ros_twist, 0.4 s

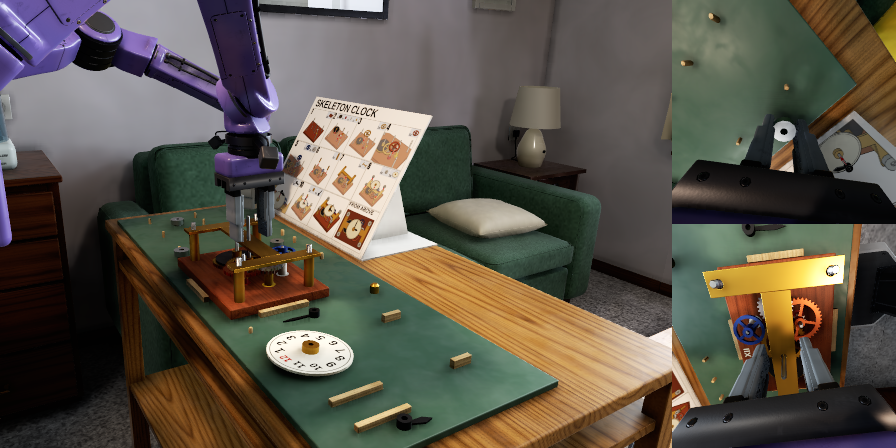R 459 -31 899, 0 0 -100, -100 -8 0, 40. L 628 338 835, 0 0 -100, 84 55 0, 26. Base. Camera 109 -820 1179, 52 80 -30, 84 -54 3

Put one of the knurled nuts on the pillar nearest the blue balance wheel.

right_twist: {linear: {x: -0.024, y: -0.217, z: -0.005}, angular: {x: 0.00, y: -0.01, z: 1.14}}
right_gripper: {position: 0.040}
left_twist: {linear: {x: -0.053, y: -0.224, z: 0.046}, angular: {x: 0.01, y: -0.01, z: 0.50}}
left_gripper: {position: 0.000}
cmd_vel: {linear: {x: 0.000, y: 0.000}, angular: {z: 0.000}}
